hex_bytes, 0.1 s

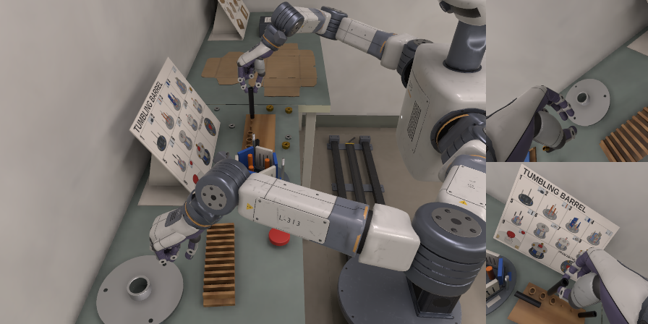R -4 554 1023, -2 99 -15, -100 0 10, 3, tips 15 34 124, 16 60 125, 6 45 63, -10 42 56, -22 42 51. L -153 596 454, 0 100 -1, 100 0 -10, 17, tips 15 -31 124, 24 -62 125, 6 -63 125, -10 -40 66, -21 -39 60. Base. Camera 771, -3 63 77, 100 5 0

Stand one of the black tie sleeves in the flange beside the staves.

91C7E17D9800800800FFF800800800800800800800800800800800800800800800800800800800800800D45800800800800800800800800800800800800800800800800800800
